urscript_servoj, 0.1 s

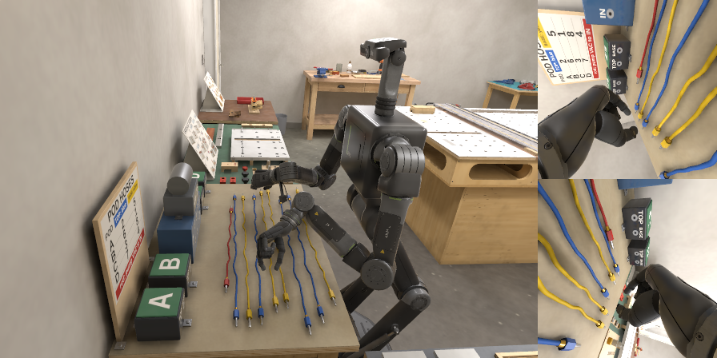R joints 9 20 -37 123 -38 -108 9, 365 -266 84, -5 -74 -67, 100 -6 0, 14, tips 15 27 124, 15 67 126, 6 43 74, -10 40 66, -21 39 59. L joints 4 16 -32 125 -41 -99 -1, 371 257 86, 4 75 -66, -100 6 1, 13, tips 15 -27 124, 16 -67 126, 7 -44 74, -10 -40 66, -21 -39 60. Torso joints 384. Base. Camera 483 1093 784, -10 -90 -43, -99 9 5
servoj([0.1598, 0.3553, -0.6456, 2.1470, -0.6570, -1.8884, 0.1523]) # right
rq_move(219) # right
set_thumb([0.015, 0.027, 0.124]) # right
set_index([0.015, 0.067, 0.126]) # right
set_middle([0.006, 0.043, 0.074]) # right
set_ring([-0.010, 0.040, 0.066]) # right
set_little([-0.021, 0.039, 0.059]) # right
servoj([0.0683, 0.2730, -0.5564, 2.1792, -0.7073, -1.7291, -0.0095]) # left
rq_move(220) # left
set_thumb([0.015, -0.027, 0.124]) # left
set_index([0.016, -0.067, 0.126]) # left
set_middle([0.007, -0.044, 0.074]) # left
set_ring([-0.010, -0.040, 0.066]) # left
set_little([-0.021, -0.039, 0.060]) # left
set_torso([0.384])
set_base([0.000, 0.000, 0.0000])

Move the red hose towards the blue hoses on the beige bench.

servoj([0.3135, 0.2224, -0.6478, 1.9161, -0.6509, -1.8344, 0.1575]) # right
rq_move(218) # right
set_ring([-0.010, 0.040, 0.065]) # right
set_little([-0.022, 0.039, 0.059]) # right
servoj([0.2155, 0.2139, -0.5318, 1.9903, -0.6368, -1.6584, -0.0070]) # left
rq_move(219) # left
set_thumb([0.016, -0.027, 0.124]) # left
set_index([0.015, -0.067, 0.125]) # left
set_middle([0.007, -0.044, 0.073]) # left
